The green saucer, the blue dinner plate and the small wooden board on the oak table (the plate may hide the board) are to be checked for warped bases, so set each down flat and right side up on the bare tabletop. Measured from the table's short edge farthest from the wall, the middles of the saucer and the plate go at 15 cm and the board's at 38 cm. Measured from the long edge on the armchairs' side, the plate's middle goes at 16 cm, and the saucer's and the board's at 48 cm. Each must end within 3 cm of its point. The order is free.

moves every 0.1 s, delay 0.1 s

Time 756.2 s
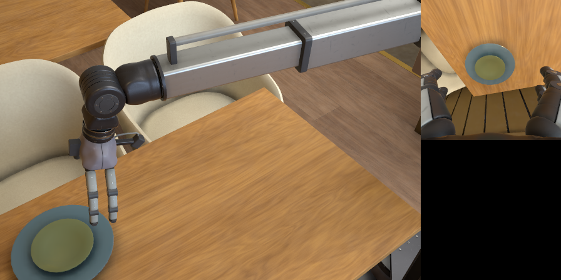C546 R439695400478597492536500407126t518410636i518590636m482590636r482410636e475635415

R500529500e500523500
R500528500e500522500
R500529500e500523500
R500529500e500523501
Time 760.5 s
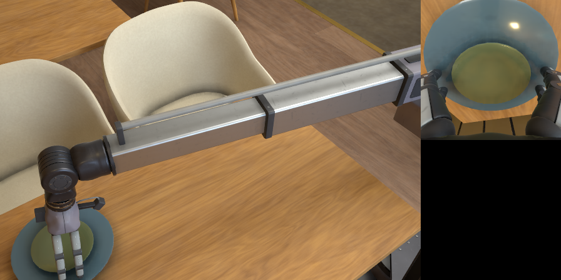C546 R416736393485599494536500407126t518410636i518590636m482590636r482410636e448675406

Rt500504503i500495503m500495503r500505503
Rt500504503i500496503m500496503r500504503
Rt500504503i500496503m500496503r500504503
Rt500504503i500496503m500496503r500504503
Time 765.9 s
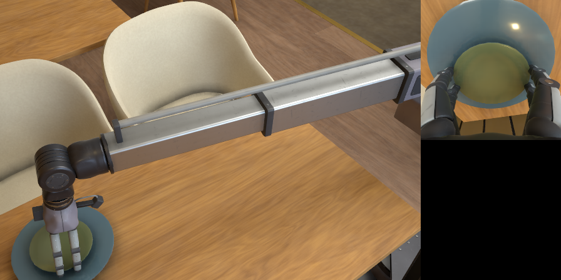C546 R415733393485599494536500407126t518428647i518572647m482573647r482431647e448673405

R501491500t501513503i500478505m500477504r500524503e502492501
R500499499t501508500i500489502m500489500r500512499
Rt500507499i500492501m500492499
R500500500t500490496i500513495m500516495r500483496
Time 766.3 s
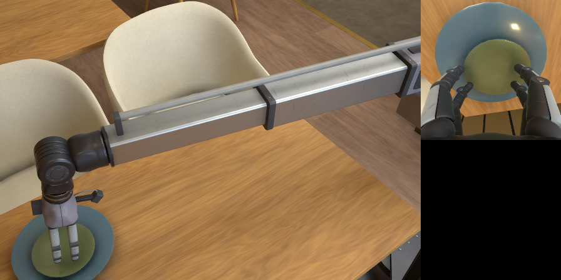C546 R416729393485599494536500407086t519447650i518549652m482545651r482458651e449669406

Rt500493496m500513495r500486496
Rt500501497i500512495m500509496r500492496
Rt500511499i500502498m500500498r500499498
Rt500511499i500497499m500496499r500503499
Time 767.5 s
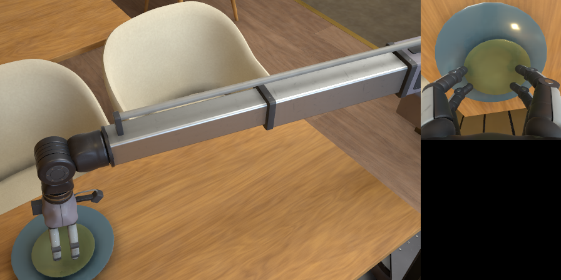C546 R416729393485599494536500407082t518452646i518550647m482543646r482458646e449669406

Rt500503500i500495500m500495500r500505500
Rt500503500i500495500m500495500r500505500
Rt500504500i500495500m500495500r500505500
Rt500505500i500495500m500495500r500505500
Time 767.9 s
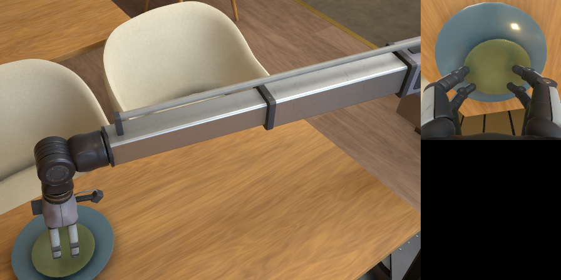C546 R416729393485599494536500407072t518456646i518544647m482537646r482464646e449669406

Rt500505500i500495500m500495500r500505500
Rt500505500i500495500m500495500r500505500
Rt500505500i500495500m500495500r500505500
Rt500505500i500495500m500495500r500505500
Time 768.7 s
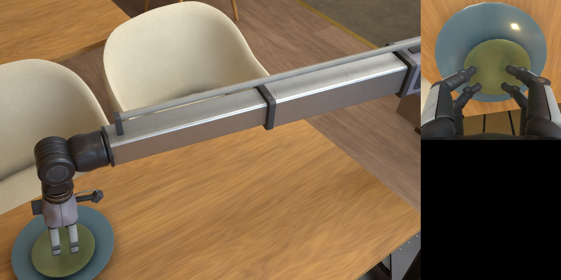C546 R416729393485599494536500407049t518468646i518533647m482526646r482475646e449669406

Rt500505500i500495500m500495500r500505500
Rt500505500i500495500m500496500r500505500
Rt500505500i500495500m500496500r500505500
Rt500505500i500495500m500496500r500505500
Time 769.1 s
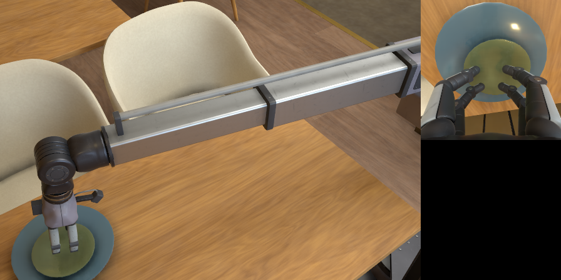C546 R416729393485599494536500407035t518475646i518527647m482520646r482481646e449669406

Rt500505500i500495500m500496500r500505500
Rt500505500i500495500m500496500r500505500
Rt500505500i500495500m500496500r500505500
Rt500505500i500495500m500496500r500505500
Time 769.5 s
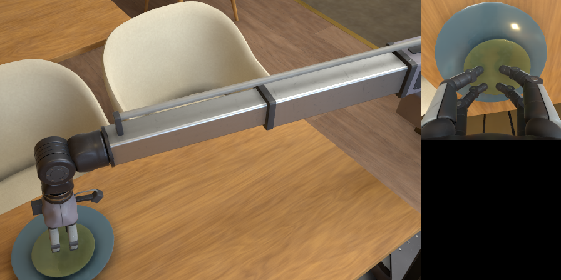C546 R416729393485599494536500407023t518482646i518521647m482516646r482487646e449669406

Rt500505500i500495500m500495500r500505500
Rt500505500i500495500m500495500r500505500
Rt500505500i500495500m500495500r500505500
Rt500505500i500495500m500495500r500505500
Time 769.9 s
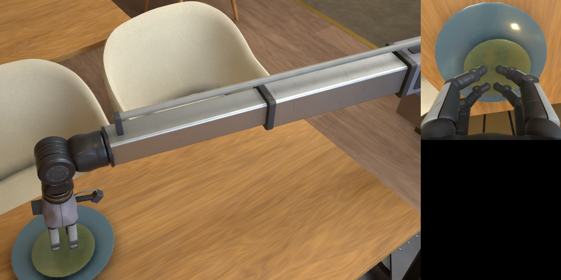C546 R416729393485599494536500407012t518487646i518516647m482511646r482492647e449669406

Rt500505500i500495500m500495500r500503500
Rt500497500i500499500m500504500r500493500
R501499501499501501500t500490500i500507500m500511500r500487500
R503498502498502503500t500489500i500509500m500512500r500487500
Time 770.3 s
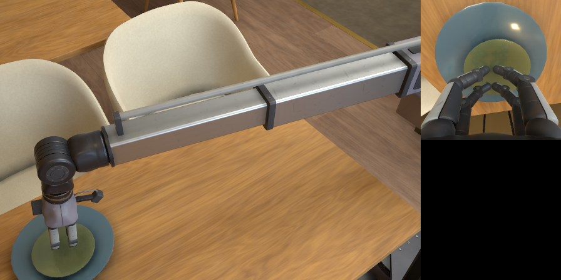C546 R416729393484599494536500407006t518489646i518512647m482510647r482491647e449669406

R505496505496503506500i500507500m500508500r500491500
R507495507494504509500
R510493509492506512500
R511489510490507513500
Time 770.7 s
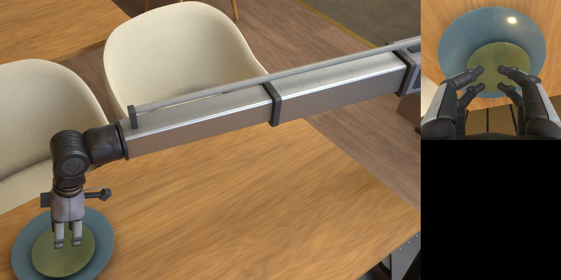C546 R418728395475596488532497405023t518480646i518520647m482520647r482480647e455669410

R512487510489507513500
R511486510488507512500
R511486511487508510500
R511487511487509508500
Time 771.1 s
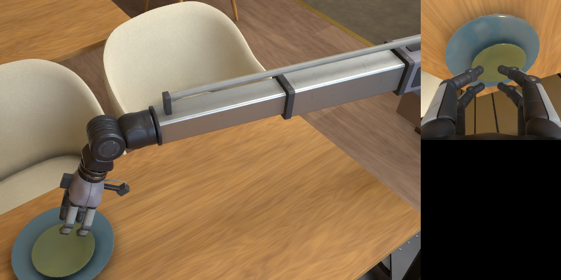C546 R423721399455586475522484404024t518480646i518520647m482520647r482480647e474669423

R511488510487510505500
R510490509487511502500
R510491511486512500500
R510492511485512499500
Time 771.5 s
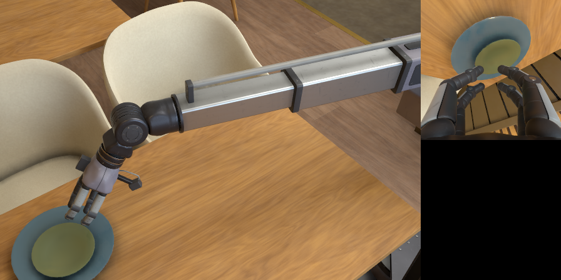C546 R427717403447578467507466406024t518480646i518520647m482520647r482480647e483668431

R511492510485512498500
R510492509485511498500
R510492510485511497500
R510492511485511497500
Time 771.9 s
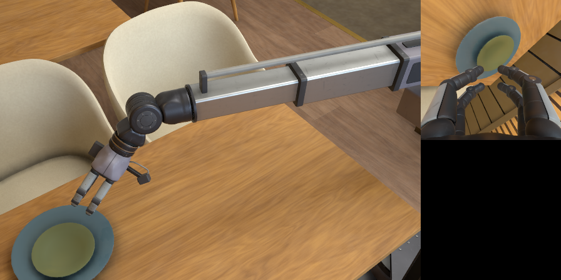C546 R431713407444572460491447416024t518480646i518520647m482520647r482480647e489668439

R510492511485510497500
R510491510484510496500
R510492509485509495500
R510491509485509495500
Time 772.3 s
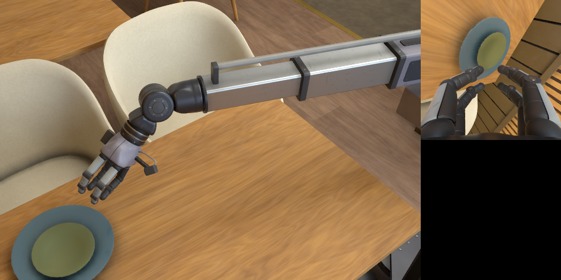C546 R435710411442566453476431432024t518480646i518520647m482520647r482480647e495669446

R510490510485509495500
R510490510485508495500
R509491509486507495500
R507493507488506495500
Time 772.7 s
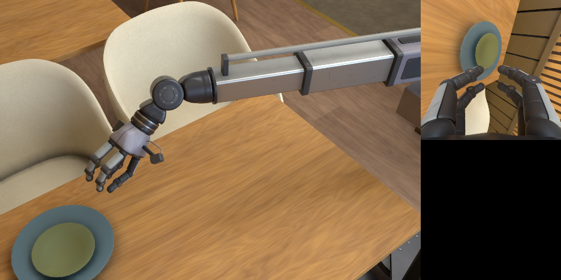C546 R439706415440560447463420452024t518480646i518520647m482520647r482480647e500669453

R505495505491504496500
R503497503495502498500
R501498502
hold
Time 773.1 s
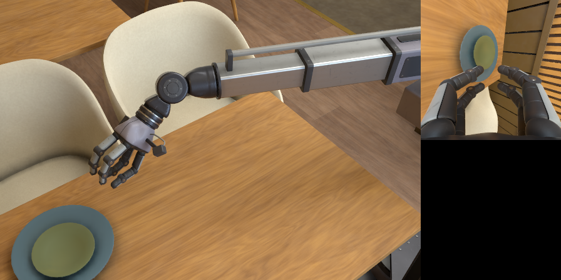C546 R440704417440557444458418461024t518480646i518520647m482520647r482480647e502669456

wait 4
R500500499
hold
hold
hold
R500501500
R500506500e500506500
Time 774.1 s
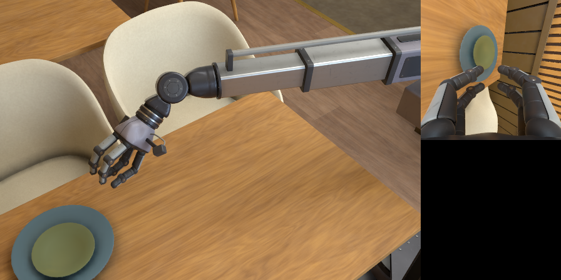C546 R440704416440557444458418460024t518480646i518520647m482520647r482480647e502669456

R500514500e500514500
R500522500e500520500
R500527500e499523499
R500530500e498523499
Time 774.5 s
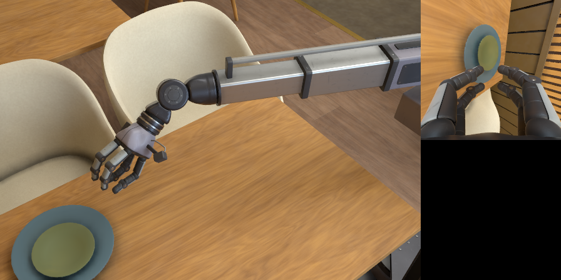C546 R441712416440558444458418460024t518480646i518520647m482520647r482480647e502676456

R500529500e498523499
R500526500e499523500
R500525500e500523500
R500527500e499523500
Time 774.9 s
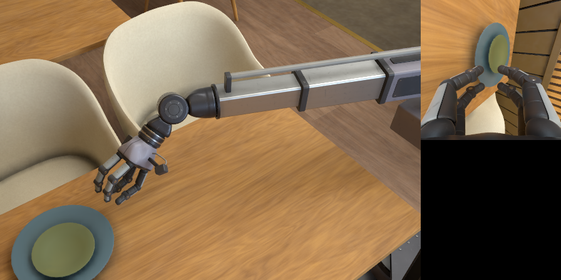C546 R441721416441559445457419459024t518480646i518520647m482520647r482480647e501684456

R500526500e500523500
R500525500e500523500
R500524500e500523501
R500521501e501523502
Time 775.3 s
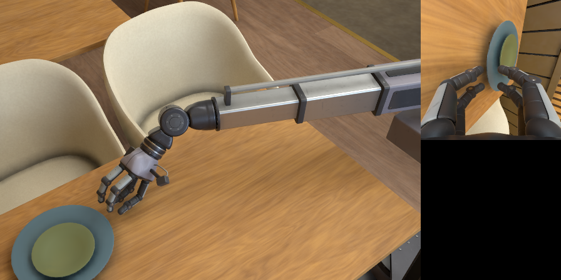C546 R440732416441559445458419460024t518480646i518520647m482520647r482480647e501696456

R500513500e501516502
R500505500e501507501
hold
hold
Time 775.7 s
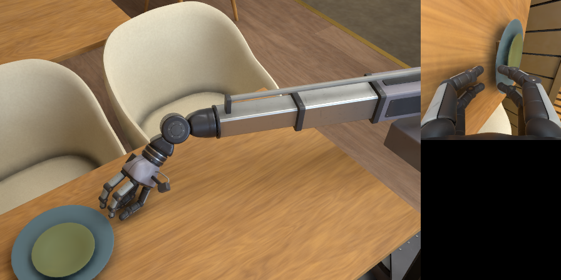C546 R440736416440557444458418460024t518480646i518520647m482520647r482480647e502701456

hold
R498500498
R495500495
R490500490
R486500487
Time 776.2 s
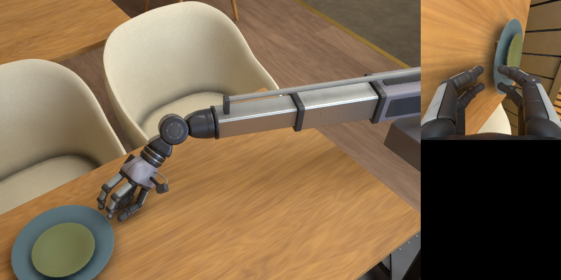C546 R438736414440557444459418460024t518480646i518520647m482520647r482480647e500701454

R485500487
R487500488
R489500489
R490500490
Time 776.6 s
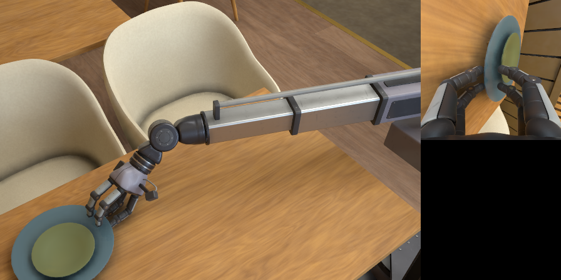C546 R433736409440557444458418460024t518480646i518520647m482520647r482480647e494701450

R492500493
R495500496
R498500498
hold
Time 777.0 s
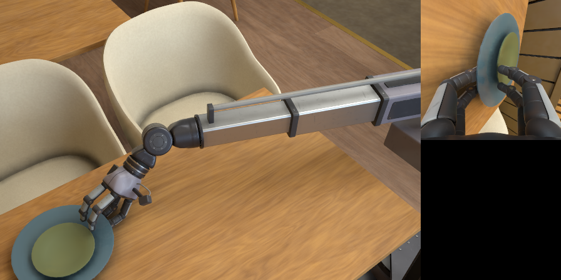C546 R430736407440557444458418460024t518480646i518520647m482520647r482480647e491701448

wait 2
Rt500505500i500495500m500495500r500506500
hold
Rt500499500i500495500m500495500r500501500
Rt500498500i500494500m500494500
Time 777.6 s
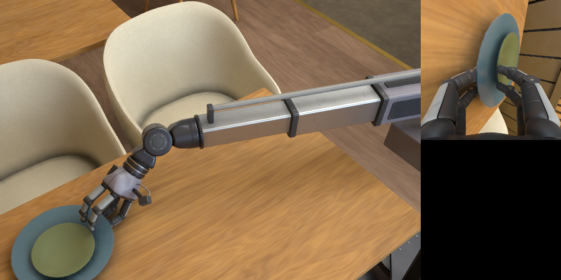C546 R430736407440558444458418460018t518482647i518517647m482517647r482482647e491701448

Ri500495500m500495500
Ri500494500m500494500
Ri500494500m500494500
Ri500494500m500494500
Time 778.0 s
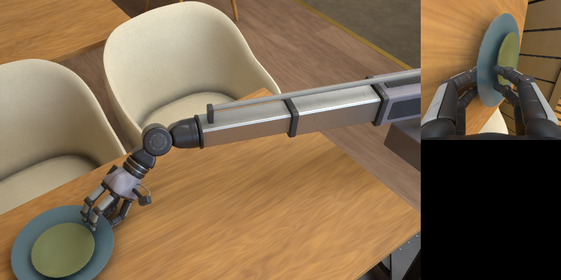C546 R430736407440557444458418460014t518480647i518511647m482511647r482480647e491701447

Rt500505498i500494497m500494497r500508497
Rt500516494i500481489m500481489r500523490
Rt500524488i500471480m500471480r500535481
Rt500523488i500472480m500472480r500534480
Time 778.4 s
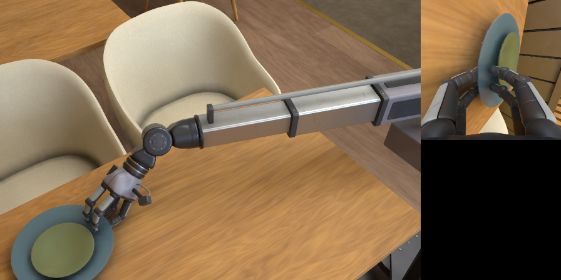C546 R430736407440557444458418460000t518486645i518501643m482501643r482486645e491701447

R501500501t500521489r500533481
R502500502
R503500503500500500500
R505499505
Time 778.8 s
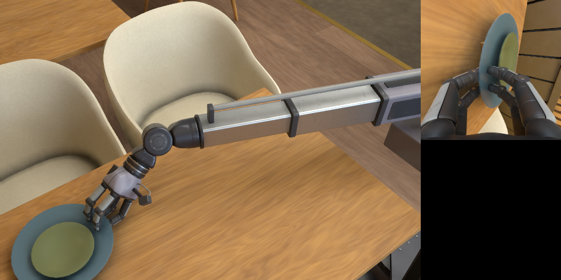C546 R430736407440557444459418461000t519487645i518501643m482501643r482487645e492701448

R508499507499500500500
R510499509
R512499511500500500500
R515500514
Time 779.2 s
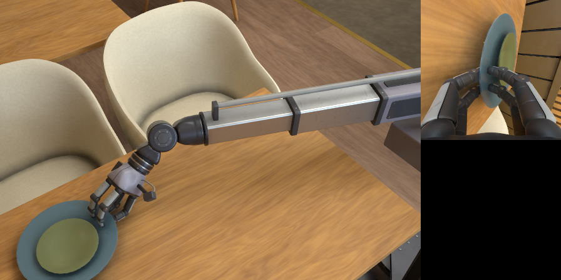C546 R434735410440556443459417462000t519487645i518501643m482501643r482487645e496701452

R517500516500500500500
R518500516
R518500517
R519501518
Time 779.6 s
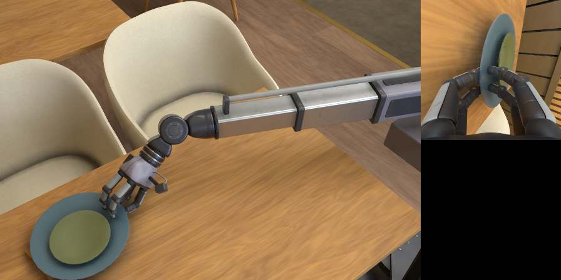C546 R441734417439555443460416462000t519487645i518501643m482501643r482487645e504701458

R519501517
R519501517i500472480m500472479r500531482
R519501517
R518501518
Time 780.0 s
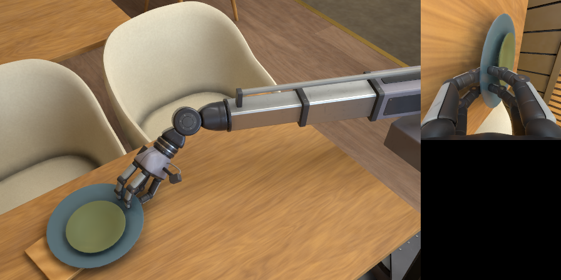C546 R448734423439555443460417462000t519487645i518501643m482501643r482487645e510701463

R519501518
R519502517
R521502518
R522502519501499499500
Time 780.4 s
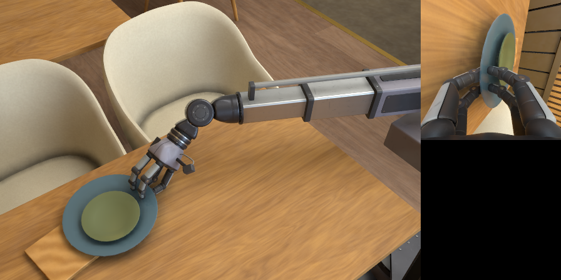C546 R456735431439555443460416462000t519487645i518500643m482500643r482487645e520701471

R523501520
R524500521501499499500
R526500523501498499500
R528500524501497499500
